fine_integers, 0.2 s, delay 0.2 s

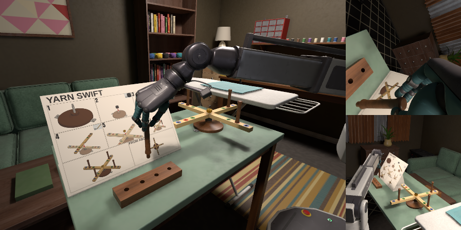R 485 690 190, 44 3 -90, -6 100 0, 15, tips 16 32 122, 24 62 123, 6 63 123, -8 30 71, -17 31 64. Base. Camera 68 926 400, 73 -58 -36, -62 -79 0
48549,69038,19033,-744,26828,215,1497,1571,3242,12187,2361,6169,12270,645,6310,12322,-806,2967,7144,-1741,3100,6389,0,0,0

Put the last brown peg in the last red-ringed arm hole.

52352,58152,21033,-767,26961,212,24,1559,3661,12074,2347,6076,12287,630,6024,12220,-828,2948,7079,-1677,3114,6437,3,-5,1
